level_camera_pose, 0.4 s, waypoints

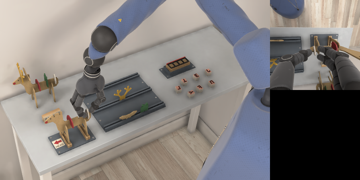R -118 1291 1191, -11 99 -5, -88 -12 -47, 16, tips 0 -21 177, 15 17 178, -15 17 178. Camera 1416, 4 70 71, 100 -5 0
R470823548489599495412488453016t500500500i500500500m500500500

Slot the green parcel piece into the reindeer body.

R470822548489599495412488453015t500502499m500501500
